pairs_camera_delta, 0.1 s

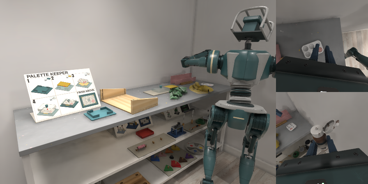R 1142 -161 1539, -8 23 97, 99 -4 10, 30. L 796 -224 1829, 41 84 35, 27 26 -93, 20. Base. Camera 447, 0 -96 -27

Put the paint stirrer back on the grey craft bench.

R: position x=-1 y=-1 z=+0 rotation rx=+0.0 ry=+0.0 rz=-0.1 grip=-1 | L: position x=-1 y=+0 z=+0 | base forward=-9 left=+4 turn_left=+2.2
